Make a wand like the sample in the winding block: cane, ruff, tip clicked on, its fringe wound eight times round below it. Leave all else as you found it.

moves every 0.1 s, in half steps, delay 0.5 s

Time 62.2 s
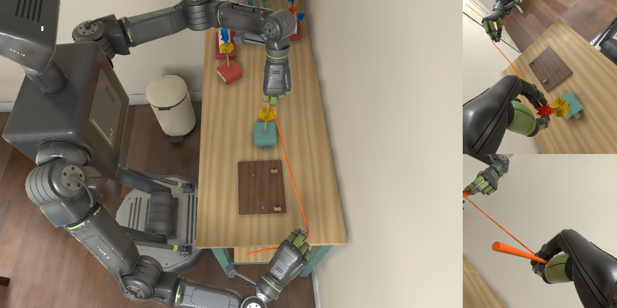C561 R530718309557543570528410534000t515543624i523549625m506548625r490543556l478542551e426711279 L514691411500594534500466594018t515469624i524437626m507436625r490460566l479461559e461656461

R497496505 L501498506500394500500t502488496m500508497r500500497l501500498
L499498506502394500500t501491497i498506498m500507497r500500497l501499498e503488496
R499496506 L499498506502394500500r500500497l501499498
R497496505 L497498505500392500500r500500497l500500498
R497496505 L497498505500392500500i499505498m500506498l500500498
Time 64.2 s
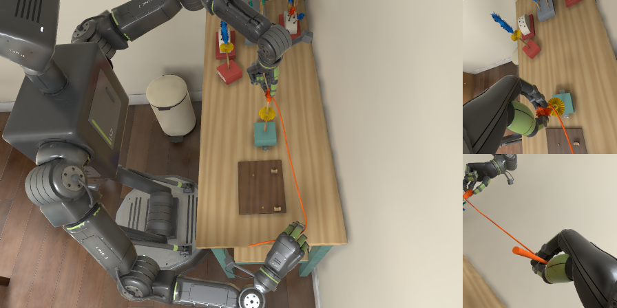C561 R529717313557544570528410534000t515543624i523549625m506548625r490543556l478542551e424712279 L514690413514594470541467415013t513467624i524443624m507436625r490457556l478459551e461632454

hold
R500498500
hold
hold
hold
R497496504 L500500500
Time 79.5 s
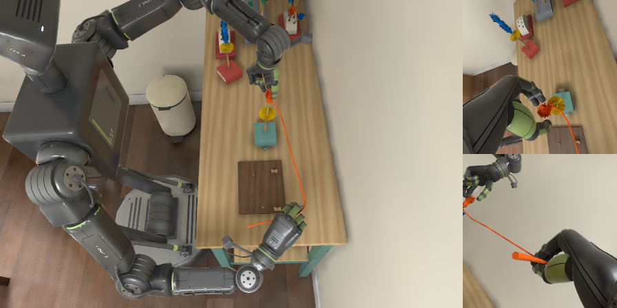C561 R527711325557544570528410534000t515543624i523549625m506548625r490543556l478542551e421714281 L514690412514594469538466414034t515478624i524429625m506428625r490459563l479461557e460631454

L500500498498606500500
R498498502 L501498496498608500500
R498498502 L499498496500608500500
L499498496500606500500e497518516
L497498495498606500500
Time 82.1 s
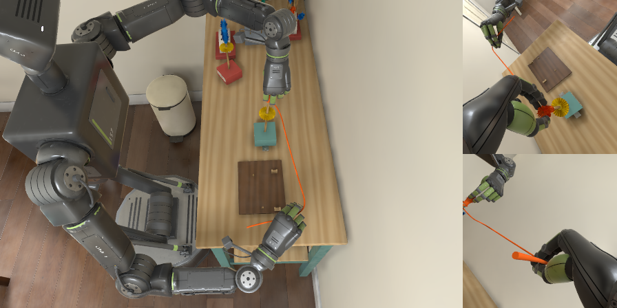C561 R527712325557544570528410534000t515543624i523549625m506548625r490543556l478542551e421715281 L514690411502594534506466594018t515470624i524438625m506437626r490460566l479461560e460644463

R497498505 L499502504500454500500r500500497l500500498
R496496511 L499500506502416500500r500500497l500500498
R496496511 L499500506502398500500e485484525
R496498509 L501502506502392498500
R496498507 L503500505502392498500t502486496r500499498l500499499e490472510
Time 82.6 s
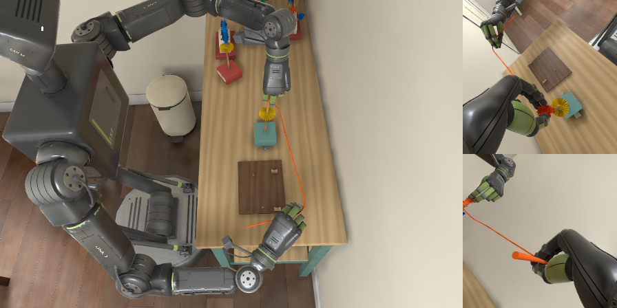C561 R527712325557544570528410534000t515543624i523549625m506548625r490543556l478542551e421715281 L514690411502594534506466594014t516466623i523439625m506437625r490460562l479461556e460644463

L501500504500394500500
R499498504e501496494 L499502506500394500500
R499498506e501496496 L498502508502392500500i499505499r499499499l500499499
R497496505 L497502505502392500500
R497496505 L497502505500394500500
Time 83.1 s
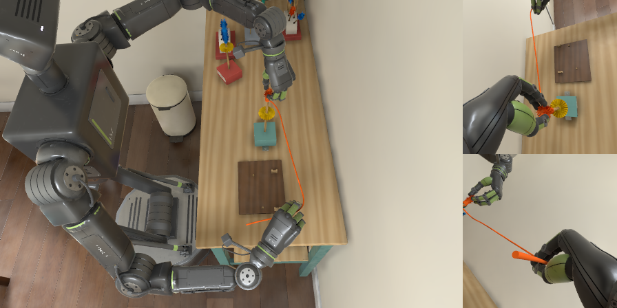C561 R527711327557544570528410534000t515543624i523549625m506548625r490543556l478542551e421715282 L514690412481594529449466579013t515467624i523440625m506437625r491460559l479461553e456641469

R497498505 L494502507502394500500t502485495m500508497r500498499l500499499e510482473
R497498505 L493502507502394502500e511482468
R497498505 L493502505500392502500e513490466
R497498505 L491502502500392502500
R497496505 L492502500502394502500
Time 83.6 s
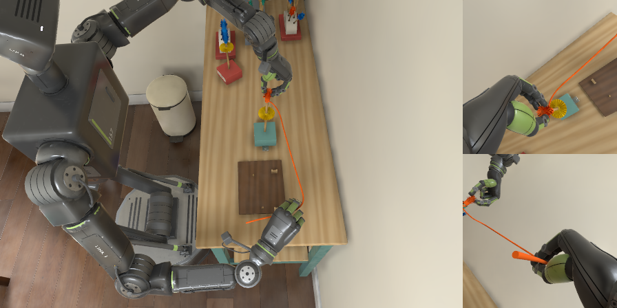C561 R527711328557544570528410534000t515543624i523549625m506548625r490543556l478542551e421715281 L514690412466594496407466489013t515467624i523440625m506438625r490459557l478459552e455635469

R497498505 L490502498502394502500t506485495i500503498e516502462
R499498506 L490502498500392502500e513502466
L491502496500400502500e512506470
L493504494498438502500
hold
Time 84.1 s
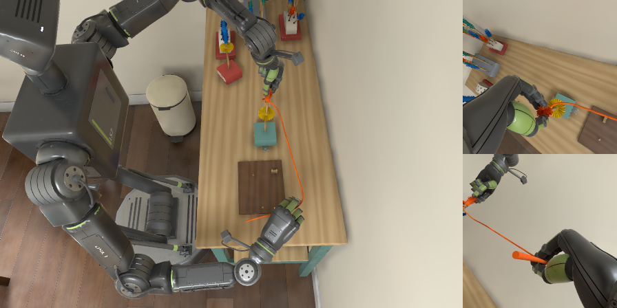C561 R526711329557544570528410534000t515543624i523549625m506548625r490543556l478542551e420715281 L514690413486594469460466415013t513467624i523441625m506437625r490457556l478458551e457631462

R498498502 L496504497498496502500
hold
hold
R498498500 L499502496
L501502494t504488497i499501500m499507498
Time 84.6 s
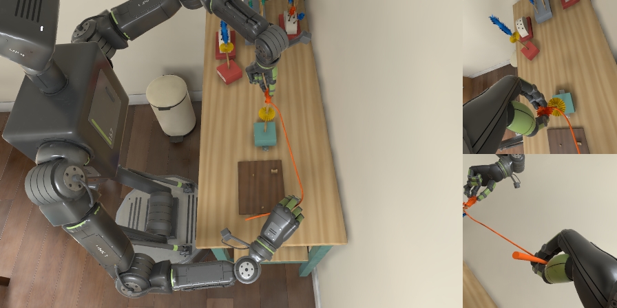C561 R526711330557544570528410534000t515543624i523549625m506548625r490543556l478542551e420715282 L513690413514594470537467413013t514467624i523442624m506437625r490457556l478458551e460631455

R498498498 L501502494t501496499i500501500m500503499
Lt500501500i500499500m500499500
Lt500503500i500497500m500497500
Lt500505500i500495500m500495500
R498496502 Lt501509500i500489501m500492500r500502504l500502504
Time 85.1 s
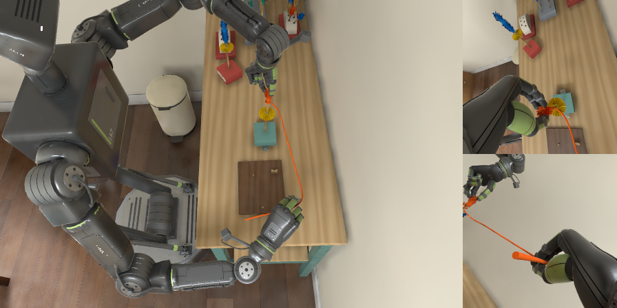C561 R526711330557544570528410534000t515543624i523549625m506548625r490543556l478542551e420715282 L513690413515594470541467415013t514467624i523442624m506437625r490457556l478458551e460631454

Lm500495500r500501504l500501503
Lt501505500r500502507l501502506
hold
L498494502r500500504l500500503
L498492502500508500500r500500502l500500502
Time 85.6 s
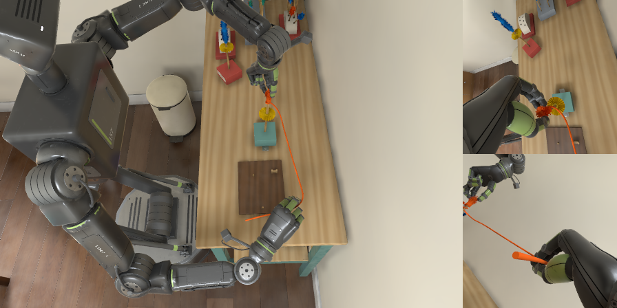C561 R527712330557544570528410534000t515543624i523549625m506548625r490543556l478542551e420715281 L514691412515594470541466415019t514470624i523439624m506434625r490457556l478458551e461632454

L500488502500546500500i500499501r500500502l500500502
R498498502 L502486502498586500500
L504490503498602500500r500500502e489492524
R498500502 L504494501498606500500e488496526
R498500502 L502498498500606500500
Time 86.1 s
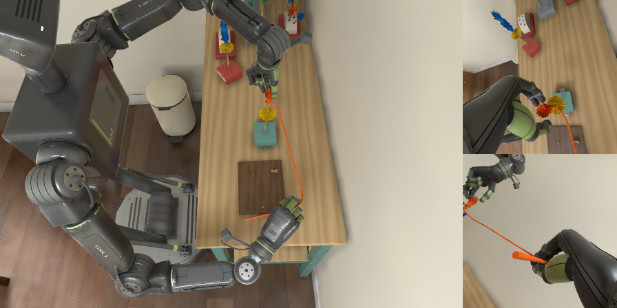C561 R526711330557544570528410534000t515543624i523549625m506548625r490543556l478542551e420715281 L514690412515594469541466415034t515478624i523429625m506429625r490459563l479461557e461632454

L502500498500606500500
R498498502 L500498498498606500500e490508529
R498500502 L499498496498608500500
L499496496498606500500
L498498498498606500500e496518518
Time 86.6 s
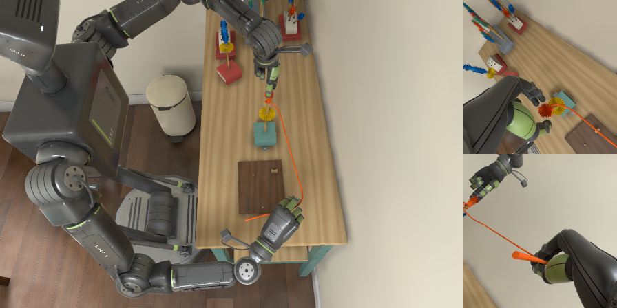C561 R526712330557544570528410534000t515543624i523549625m506548625r490543556l478542551e420715281 L514688412490594467473466410034t515478624i523428626m506429625r490459566l478461559e458630459

R498498502 L499498496498606500500
R498500502 L497498495498606500500
L495500497500606500500
L495500497500606498500e507522493
R498498502 L493506496498608500500
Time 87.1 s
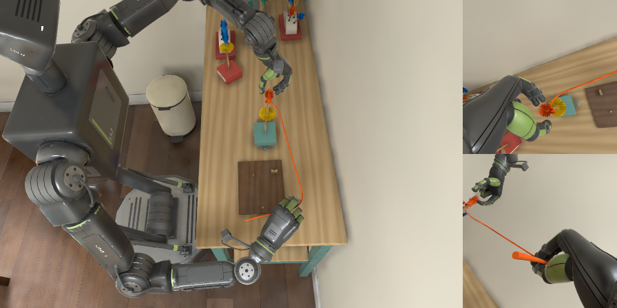C561 R526712330557544570528410534000t515543624i523549625m506548625r490543556l478542551e420715282 L514688411468594488412465467034t515478624i523428626m506429625r490459566l478461559e456634467

L490510498498608500500t500497501i500503500m500503501
R498500502 L492508500498606500500t500496500i500503499m500501500r500500499e515520477
L494502501498600500500i500506499m500504500e514510472
L496500501500562500500t500495500i500505500m500505500
L496500501500522500500
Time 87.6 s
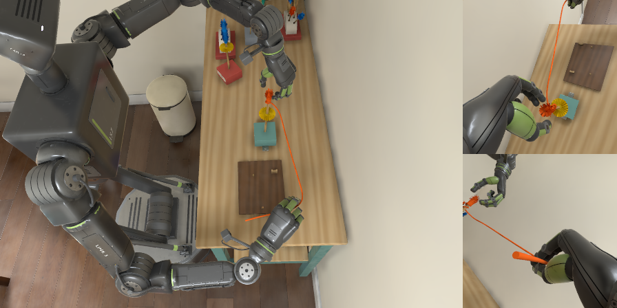C561 R526712330557544570528410534000t515543624i523549625m506548625r490543556l478542551e420716282 L514688411475594524431465563034t515478624i523428626m506429625r490459566l478461559e456639468

Lt500496500i500504500m500505500r500500501
Lt500496500i500505500m500505500
Lt500496500
Lt500496499i500502499m500502499r500500499
Lt501489496i499504498m500504497r500500497l501500498
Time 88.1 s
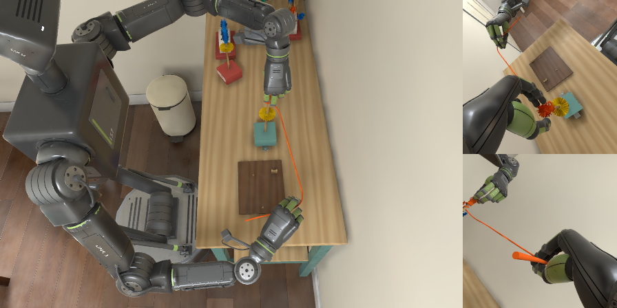C561 R526713330557544570528410534000t515543624i523549625m506548625r490543556l478542551e420716282 L514690411501594534505466594025t515474624i523434625m506432625r490459566l478461559e460644463

Lt502483494i499506497m500507496
L498500502r500500497l501500497
L498500502500492498500t501486496i499507498m499508497r500500497
R497496505 L497500504502456498500l500500498
R496496509 L499500506502416500500t501489497i499506499m499507498r500500497l500500498
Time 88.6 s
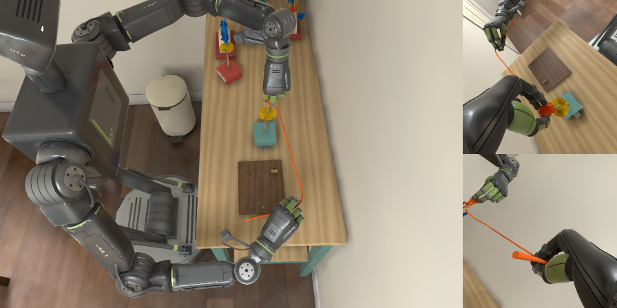C561 R526713330557544570528410534000t515543624i523549625m506548625r490543556l478542551e420716282 L514690411502594534506466594017t515470625i524438626m506438626r490459566l478461559e460644463

R496498511 L501500506500396500500t501488496r500500497l500499498e485482525
L501500506500394500500t502486496i499507498m500508497l500499498
R499498506 L501500506500394500500m500507497r500499497l500499498
R499498506 L501500504502392500500t502485496m500508497l500499498
R497496505 L501500504502392500500e496476497
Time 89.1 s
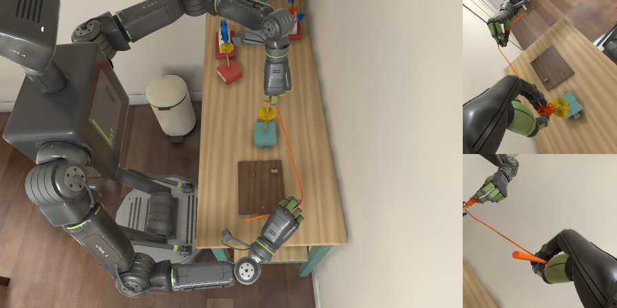C561 R526713330557544570528410534000t515543624i523549625m506548625r490543556l478542551e420716282 L514690411497594534492465594014t515468624i524439625m506438625r490460562l479461556e459644465

R497496505 L499500506500394500500t502485495r499499498l500499499
R497498505 L496502507500394500500
R497498505 L496502507502392500500e507478477
R497498505 L495502505502392500500e510478469
L493500503502394502500
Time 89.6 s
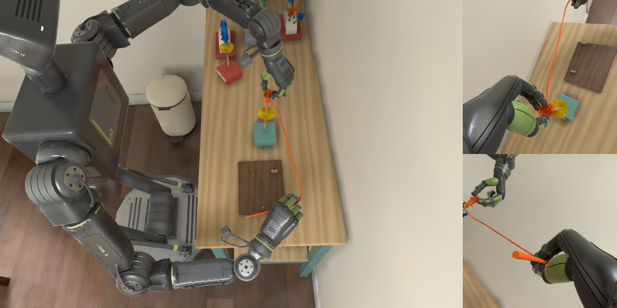C561 R526713332557544570528410534000t515543624i523549625m506548625r490543556l478542551e420716283 L514690412470594516417466544014t515468624i524439625m506438625r490459558l479459552e455639470

R497498505 L493502503500394502500
R497496505 L493502503500392500500e513492466
R497496505 L489502502500392502500
R497498504 L490502500500394502500t507484495i499502499m499510496r500499500
R499498506 L490502498500392502500
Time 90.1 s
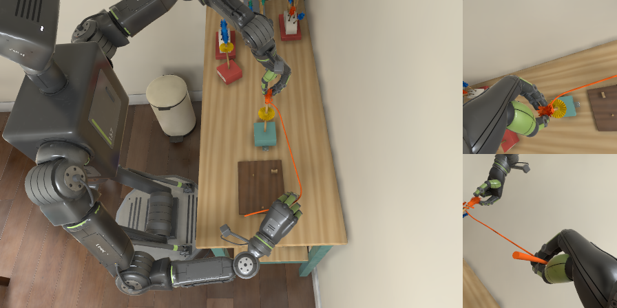C561 R526713333557544570528410534000t515543624i523549625m506548625r490543556l478542551e420717283 L514690412469594486414466462014t515468624i524440625m506438625r490458556l478458551e456633466

L491502496500400502500e513504468
L493502494500438502500m500509497
R498498502 L497502495498478502500
hold
L496502497
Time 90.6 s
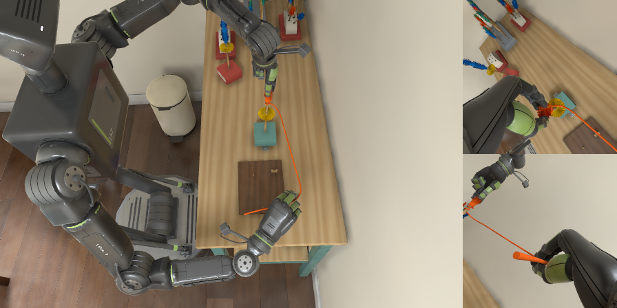C561 R525712335557544570528410534000t515543624i523549625m506548625r490543556l478542551e420717283 L514690413500594466496466406013t512468624i523442624m506438625r490458556l478458551e459631459

R498498500
R499498496 L499502496
R499498494 L501502494t503487497i500502500m499507498
R499498496 L501502494t501496499i500501500m500503499
L499500494t500501500i500499500m500499500
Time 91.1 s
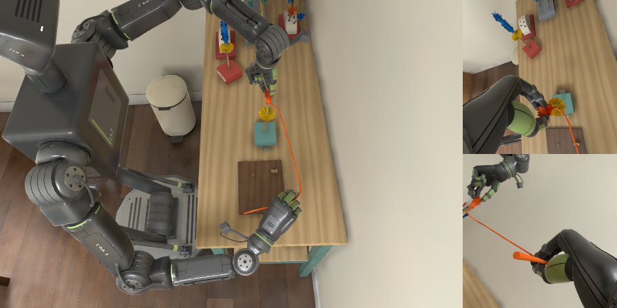C561 R525712335557544570528410534000t515543624i523549625m506548625r490543556l478542551e420717284 L513690413515594470540466415013t515468624i523442624m506438625r490457556l478458551e460631455

Lt500504500i500497500m500497500
Lt500505500i500495500m500495500
R498496500 Lt501508500i500489501m500492500r500501502l501502502
Li500488501r500502506l500501503
Li501493500r500501504l501502506
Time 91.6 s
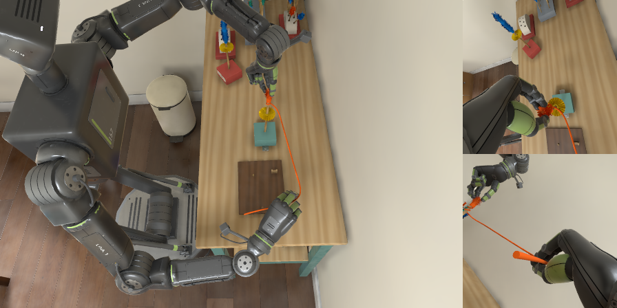C561 R525713334557544570528410534000t515543624i523549625m506548625r490543556l478542551e420717283 L514690413515594470541467415014t514468624i523441624m506437625r490457556l478458551e461632454

Lt500501500i501498500r500501503
Lr500500502l500500503
Ll500500502
L498496502r500500502l500500502
L498494502500508500500r500500502
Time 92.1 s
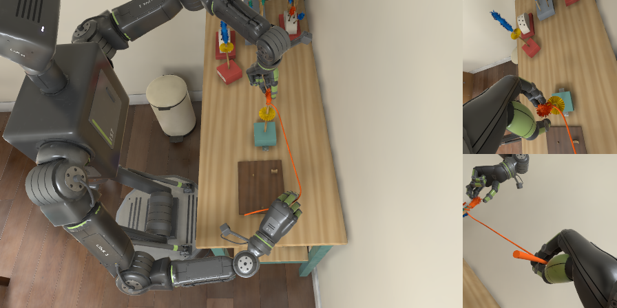C561 R526712334557544570528410534000t515543624i523549625m506548625r490543556l478542551e419717283 L514690412515594469540466415028t515475624i523433625m506431625r490458557l479459552e461632454

R498496502 L500488502500544500500r500500502
R498492502 L504486503500584500500r500500502
R498490502 L504488503498604500500e489492524
R498492502 L502494500498606500500e488496528
R498492502 L502498500500606500500
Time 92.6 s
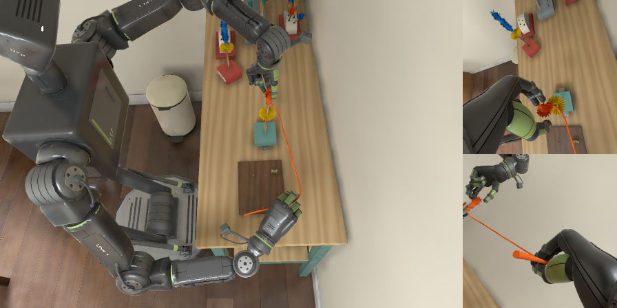C561 R526712334557544570528410534000t515543624i523549625m506548625r490543556l478542551e419717283 L514690412515594469540466415034t515478624i524429625m506428625r490459563l478461558e461632454

R498490502 L502498498500606500500
R500492502 L501500496498606500500e490510529
R498492502 L501498496498606500500
R498492502 L499498496500606500500
R498492500 L497498495500606500500e494518519
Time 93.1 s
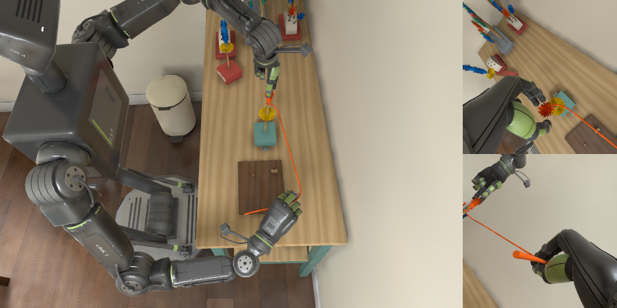C561 R526711334557544570528410534000t515543624i523549625m506548625r490543556l478542551e420717283 L514688412490594467473466410034t515478624i524429625m506428625r490459565l478461559e458630459

R498492500 L497498495498608500500
R498492502 L496496497498606500500
R498492502 L495500497500606500500e507520497
R498492500 L495500497498608500500
R498492500 L495506497498608500500
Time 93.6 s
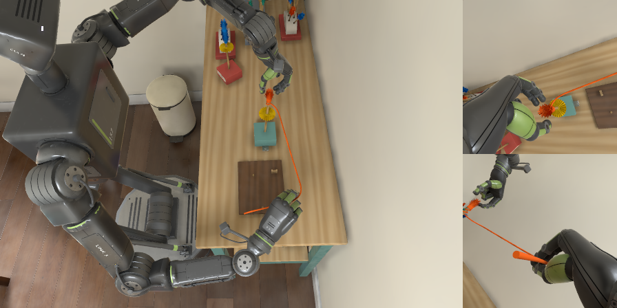C561 R526710334557544570528410534000t515543624i523549625m506548625r490543556l478542551e420716282 L514688412468594488412466466034t515478624i524429625m506428625r490459565l478461559e456634467

R498490502 L492512498500606500500t500497500i500503500m500503500
R498490502 L492508500500606500500t500496500i499501500m500502500e515520475
R496492499 L492500500498600500500i500503500m500504500e516512471
L494498501498562500500m500502500e508508483
L496500501t500495499i500503500m500502500
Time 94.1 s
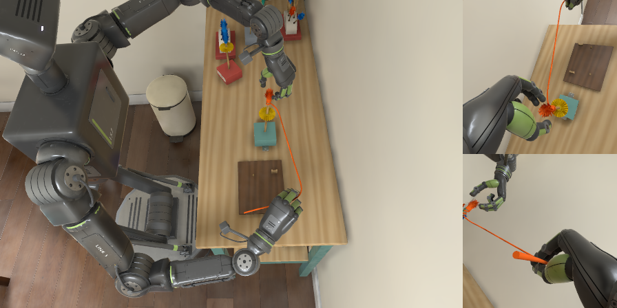C561 R526708334557544570528410534000t515543624i523549625m506548625r490543556l478542551e420716282 L514688411475594523431465564034t515478624i524429625m506428625r490459565l478461559e456639468

Lt500497500i500503500m500504500
L500500502500500498500t500497500i500504500
Lt500498500i500504500m500504500
L498498502500500500500t500497500i500504500m500504500
Li500504500m500504500
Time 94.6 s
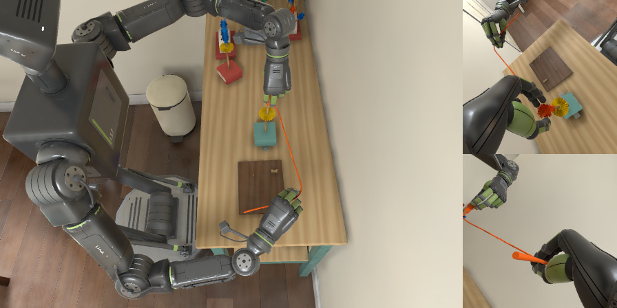C561 R526707334557544570528410534000t515543624i523549625m506548625r490543556l478542551e420715281 L514690411500594534502466594027t515474624i524431625m506431625r490459565l478461559e460645463

Lt501500500i500501500m500499500
Lt501493498i499502499m500502499r500500499l500500499
Lt501486496i499505498m500505497r500500497l501500497
Lt501489497i499505498m500504498
Li499506498m500506498r500500497
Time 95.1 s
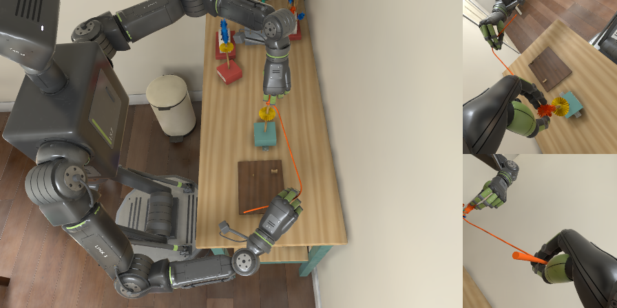C561 R525707334557544570528410534000t515543624i523549625m506548625r490543556l478542551e420715281 L514690411502594534506466594018t515470624i524436625m506437625r490459565l478461559e460645463

Lr500500497l501500498
L498500502500492500500l500500498
R498496508 L497500504500456500500t500490497r500500497l500500498
R498496512 L499500506502416500500l500500498
R496498511 L499500506502398500500t501488497i499506499m499506498r500499497l500499498e485480523
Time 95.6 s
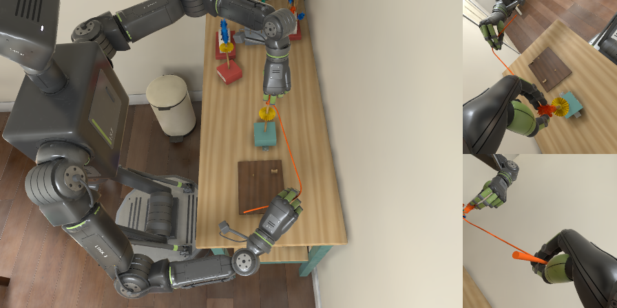C561 R525707334557544570528410534000t515543624i523549625m506548625r490543556l478542551e420715281 L514690411502594534506466594015t516467624i524438625m506438625r490459563l479461557e460645463

L501500506500394500500t502486495i499506498m499507497l500499498
R497498505 L501500504500392500500i499506498r500499498l500499498
L501500504502392500500t502485495i499507498m500508497r500499498
R497498505 L501500506502392500500l500499499e496474497
R497498505 L499500506500392500500
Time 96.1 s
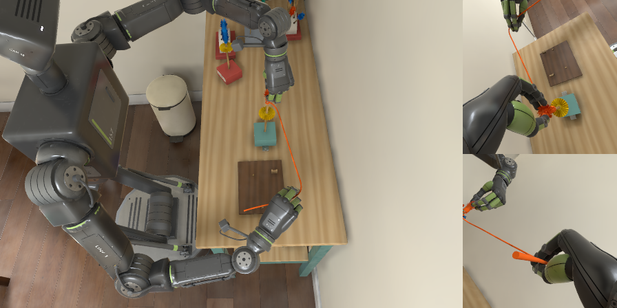C561 R525707335557544570528410534000t515543624i523549625m506548625r490543556l478542551e420715281 L514690412487594532466465588014t515468624i523439625m507438625r490460559l479460554e458644466

R497498505 L497500505502394500500
R497498505 L497500505502394500500e506480479
R497498505 L495500505502394500500
R497498505 L493500505500394500500
R497498505 L493502503500392500500e513488466
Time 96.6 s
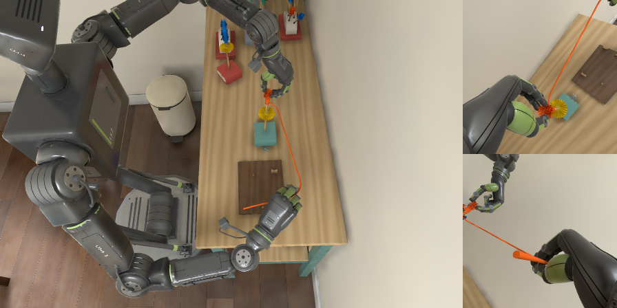C561 R525707337557544570528410534000t515543624i523549625m506548625r490543556l478542551e420716282 L514690412466594506408466517014t515468623i524439625m506438625r490458556l478459551e455638470

R497498505 L491502502500392502500
R497498505 L492502500500392502500
R499498506 L492502498500394502500t506484496i499504499m499509497r499499500
R499498506 L490502498500394502500e515504464
L491502496500400502500e513502468
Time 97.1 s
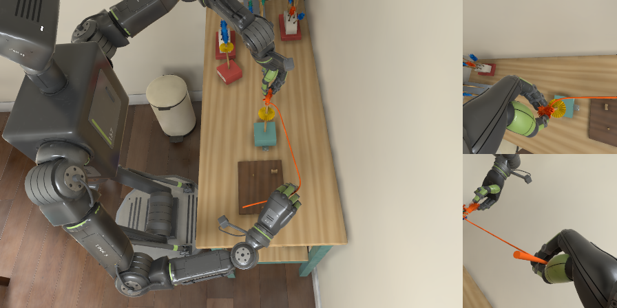C561 R525707338557544570528410534000t515543624i523549625m506548625r490543556l478542551e420716282 L514690412475594477429466438014t514468623i523440625m506438625r490458556l478458551e456633465

L493502494500438502500t508483495i500503499m499510496
R498498502 L497502495498478502500
Lt506485495m500509497
hold
R498498500
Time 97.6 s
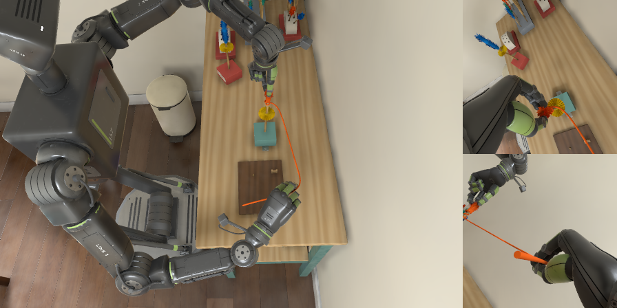C561 R525707339557544570528410534000t515543624i523549625m506548625r490543556l478542551e420716283 L513690413510594468524466409014t512468624i523441625m506438625r490457556l478458551e459632457

R499498494 L501502496
R500498490 L503502495t504488496i499503499m499507497
Lt501496499i500501500m500502499
R500496498 Lt500501500i500499500m500499500
Lt500503500i500497500m500497500
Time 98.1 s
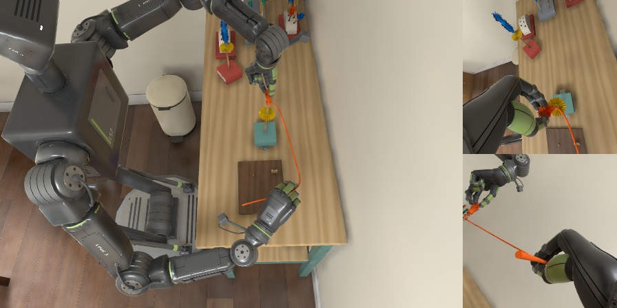C561 R524707339557544570528410534000t515543624i523549625m506548625r490543556l478542551e420716283 L513690413515594470540467415014t514468624i524441625m506438625r490457556l478458551e460632455

L499500496t501505500i500495500m500495500
Lt502509500i500489500m500491500r500501502l501502502
Lt501507500m500493500r500502506l501502505
Lt501504500m500496500r500501504l500501504
Lr500501503l500501503
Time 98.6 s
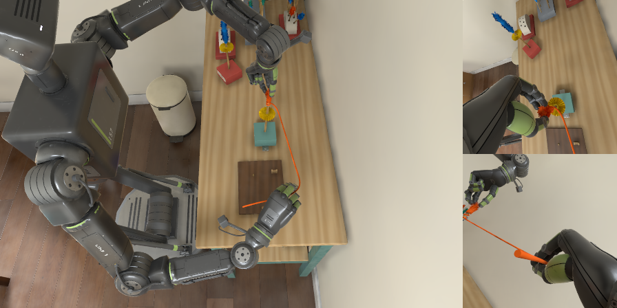C561 R525707338557544570528410534000t515543624i523549625m506548625r490543556l478542551e420716282 L514690412515594470540467415016t513470624i524440625m506437625r490457556l478458551e461632454

Lr500500502l500500502
hold
L498496502r500500502l501500502
R498498502 L498494502500508500500r500500502
R498500502 L500488502500544500500r500500502l500500502
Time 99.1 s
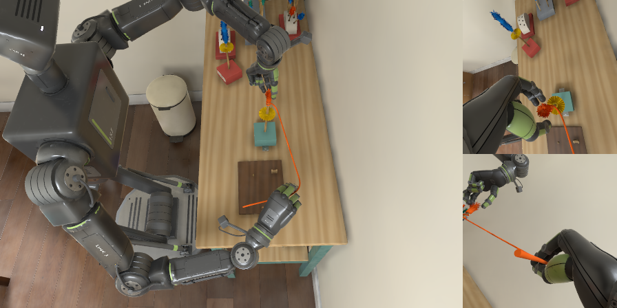C561 R525707338557544570528410534000t515543624i523549625m506548625r490543556l478542551e420716282 L514690412515594469540466415034t514478624i524429625m506428625r490459561l478460555e461632454

L502486502498584500500r500500502l500500502
R498500502 L504488503498602500500e489492524
R498500502 L504494501500606500500e489494522
R498502502 L502498498500606500500r500501501
L502498498498608500500
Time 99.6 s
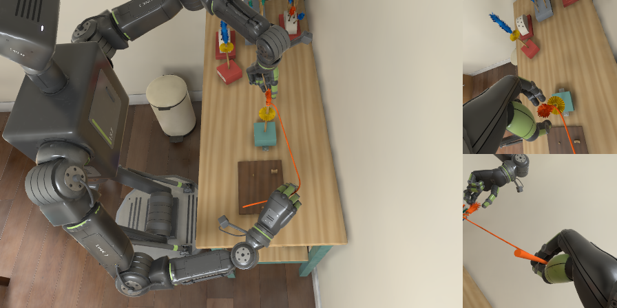C561 R525707338557544570528410534000t515543624i523549625m506548625r490543556l478542551e420716282 L514690412513594468534466412034t515478624i524428625m506428625r490459564l479461558e461632454

R498500502 L502498498498606500500e490510529
R498500502 L501498496500606500500
R498502502 L499498496500606500500
L497498495498606500500e494518521
R498500500e503496496 L497498495498606500500
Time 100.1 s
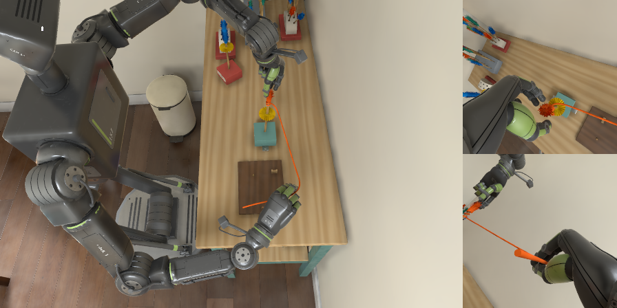C561 R525708338557544570528410534000t515543624i523549625m506548625r490543556l478542551e420716283 L514688412484594470456466417035t515478624i524428625m506428625r490459565l478461560e458631461

R498500500 L496498497498606500500
R498502500 L495500497500608500500
R498502502 L495500497498608498500
R498502502 L493506496498606500500e511522488
L492512498500606500500t500497500i500503500m500503500e515518479
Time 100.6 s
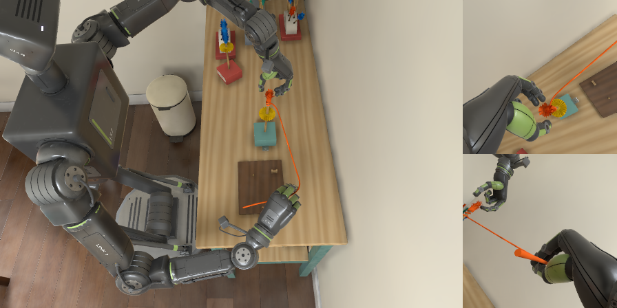C561 R525709338557544570528410534000t515543624i523549625m506548625r490543556l478542551e419717283 L514688411465594501406465503035t515478624i524428625m506428625r490460566l478461560e455635468

R498500500 L492508498500608500500t501496500i500501500m500502500
R498502500 L492502500498600500500t500496500i500503500m500504500
L494498501498562500500t500496500i500505500m500504500
L498500502500522500500t500496499i499502500m500502499r500500499l501500499
Lt500497500i500503500m500504500r500499500l501500500
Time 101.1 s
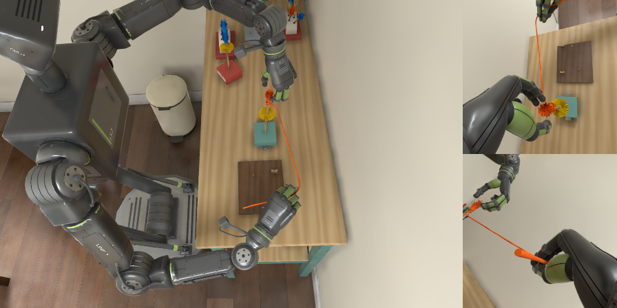C561 R525710338557544570528410534000t515543624i523549625m506548625r490543556l478542551e419716283 L514689411483594530453466581034t515478624i524428625m506428625r490460566l478461560e457641468

L498498502t500497501i500503501m500504501
Lm500503501
Lt500497500i500504500m500504500
Lt500496499m500503499
Lt501489497i499506498m500506498r500500498l500500498
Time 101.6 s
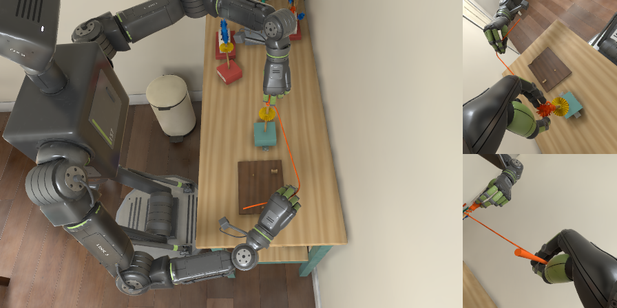C561 R525710338557544570528410534000t515543624i523549625m506548625r490543556l478542551e419717283 L514690411502594534506466594024t515472624i524433625m506433625r490460566l478461560e460645463

Lt501483495i499508498m500509497r500500497
Lt501483494i499508497m500509496l501500497
Lt501484495m500510496r500500497
L498500502500492500500i498508498r500500497l501499497
R496496507 L497500504500454500500m499511495
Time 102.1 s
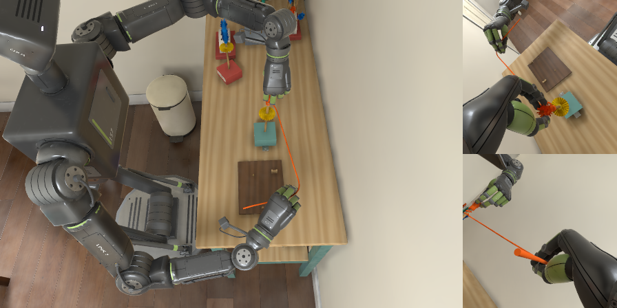C561 R525710338557544570528410534000t515543624i523549625m506548625r490543556l478542551e419717283 L514690411502594534506466594017t515469624i524437625m506437625r490459566l479461560e460645463

R496496511 L497500505502414500500r500500497l500500498e484486527
R496498511 L499500506502398498500t501485495i499507498m499510496l500500498
R496498507 L501500506502394498500t501486496i499506498m500508497r500499497l500500498
R497498505 L503500505500394500500t501487496i499505498l500499498e489478512
R497498504 L503502505500394500500t501488496r500499498l500499498
